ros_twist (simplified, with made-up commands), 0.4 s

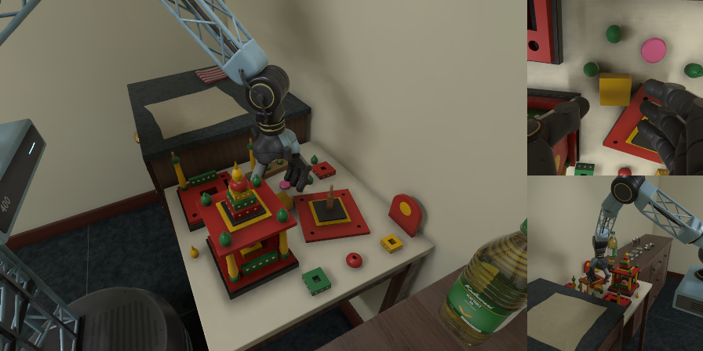R 724 -30 839, 4 -6 -100, 99 16 3, 65, tips 0 -46 176, 30 43 178, 0 43 179, -30 43 178. Base. Camera 504 -579 1364, 24 74 -63, 93 -36 -7

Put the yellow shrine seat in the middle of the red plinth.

twist: {linear: {x: 0.004, y: 0.003, z: -0.050}, angular: {x: 0.00, y: 0.00, z: 0.02}}
gripper: {position: 0.060}
thumb: {thumb_x: 0.000, thumb_y: 0.010, thumb_z: 0.000}
index: {index_x: 0.000, index_y: -0.012, index_z: 0.000}
middle: {middle_x: 0.000, middle_y: -0.011, middle_z: 0.000}
ring: {ring_x: 0.000, ring_y: -0.008, ring_z: 0.000}
cmd_vel: {linear: {x: 0.000, y: 0.000}, angular: {z: 0.000}}
